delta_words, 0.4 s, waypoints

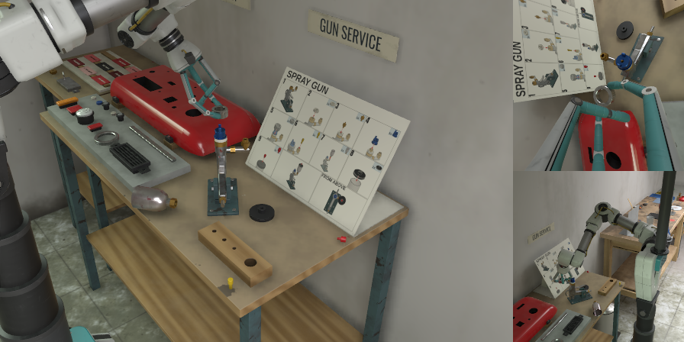R -87 614 1260, 56 83 -5, -82 56 9, 60, tips 0 53 154, 24 13 199, -25 15 199. Base. Camera 814, 0 54 84, 100 0 0

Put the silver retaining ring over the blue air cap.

R right 3 up 41 near 72 tipaway 0 close 15t500500500i487498497m513498497 B500500500
